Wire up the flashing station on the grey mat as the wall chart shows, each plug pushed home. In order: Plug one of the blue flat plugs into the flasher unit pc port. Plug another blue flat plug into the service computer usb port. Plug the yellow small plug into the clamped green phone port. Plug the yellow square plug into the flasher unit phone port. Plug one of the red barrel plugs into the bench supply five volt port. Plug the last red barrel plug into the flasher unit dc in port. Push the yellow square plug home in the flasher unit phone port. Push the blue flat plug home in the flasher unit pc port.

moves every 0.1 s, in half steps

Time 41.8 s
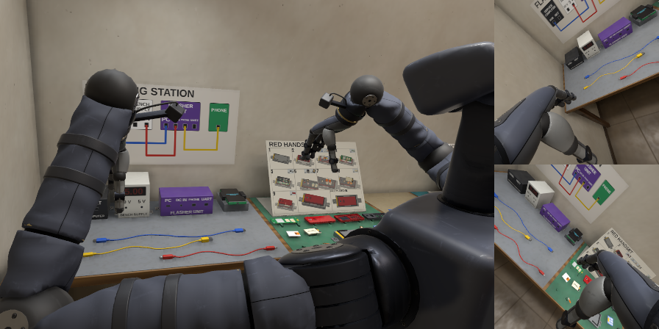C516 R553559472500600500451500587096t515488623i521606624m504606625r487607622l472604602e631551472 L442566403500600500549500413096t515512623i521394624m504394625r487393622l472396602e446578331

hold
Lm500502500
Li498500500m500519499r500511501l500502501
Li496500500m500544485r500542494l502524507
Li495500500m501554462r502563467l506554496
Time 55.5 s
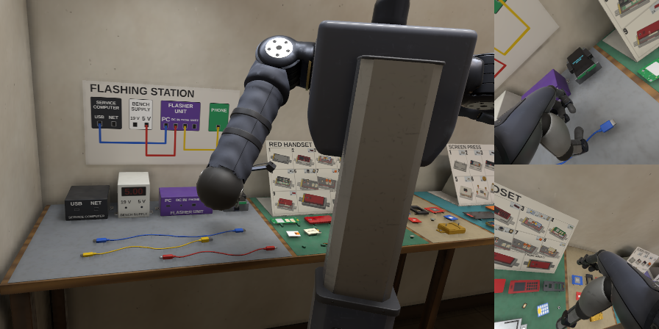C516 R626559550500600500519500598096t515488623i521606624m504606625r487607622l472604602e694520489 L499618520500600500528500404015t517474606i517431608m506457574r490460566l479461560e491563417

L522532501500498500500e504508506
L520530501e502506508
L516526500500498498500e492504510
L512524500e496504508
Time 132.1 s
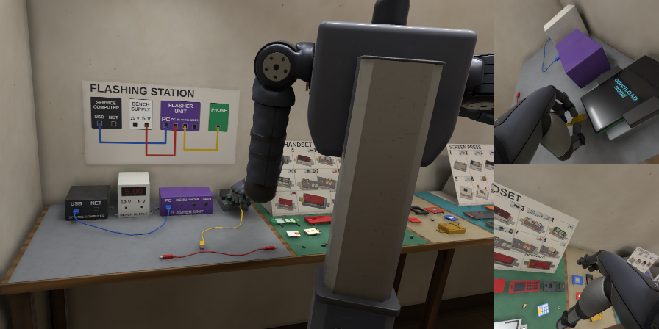C516 R626559550500600500519500598096t515488623i521606624m504606625r487607622l472604602e694520489 L504630552496600506596502528002t517466606i518442608m506455562r490457556l478458551e517582478

L500498500
L502498498
L502500496
hold
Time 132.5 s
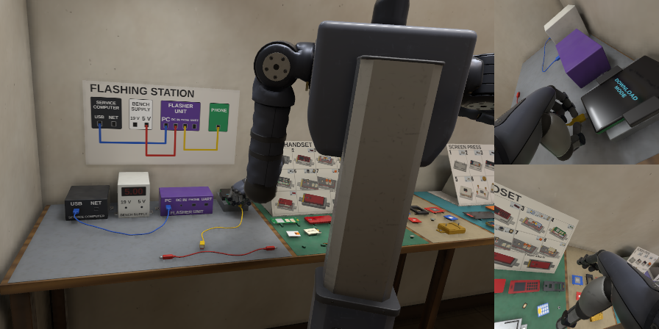C516 R626559550500600500519500598096t515488623i521606624m504606625r487607622l472604602e694520489 L504630552496600506596502528002t517466606i518442608m506455562r490457556l478458551e517582477

L500500496
hold
L500500498
hold
hold
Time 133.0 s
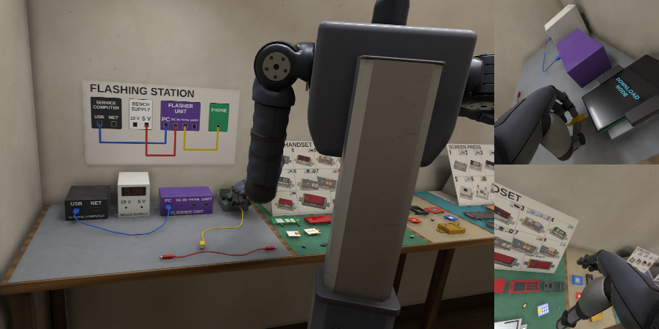C516 R626559550500600500519500598096t515488623i521606624m504606625r487607622l472604602e694520489 L504630552496600506596502528002t517466606i518442608m506455562r490457556l478458551e517582477

L500500500500498500500
L500500500502496502500
L500500500504494504500
hold
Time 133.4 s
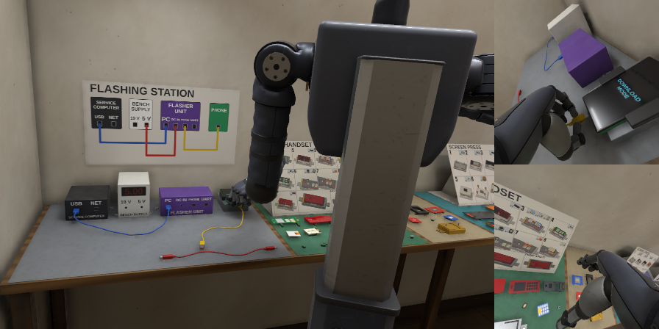C516 R626559550500600500519500598096t515488623i521606624m504606625r487607622l472604602e694520489 L504630552494600507595503531002t517466606i518442608m506455562r490457556l478458551e517582477

hold
L500498502
hold
L498500502
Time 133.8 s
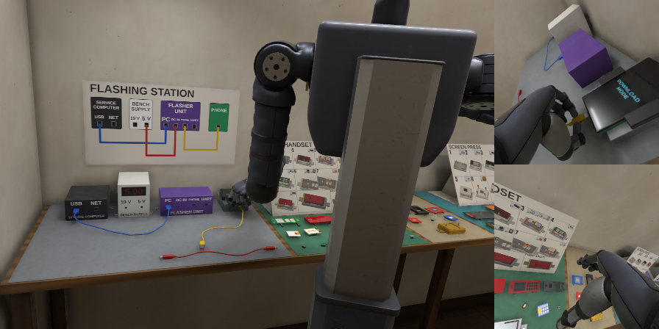C516 R626559550500600500519500598096t515488623i521606624m504606625r487607622l472604602e694520489 L504630552494600507595504531002t517466606i518442608m506455562r490457556l478458551e518582477

L498500502
hold
L500498502
L500498504
